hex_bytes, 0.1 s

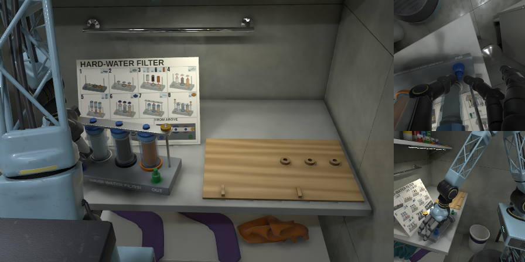R -382 689 858, 4 98 21, -86 -7 51, 15, tips 0 -19 174, 30 97 175, 0 20 178, -30 96 176. Base. Camera 780, -2 58 82, 100 3 0

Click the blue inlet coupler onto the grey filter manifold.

8017DA6EF800800800C028007D98028008337DB8008258018008467CE800800800
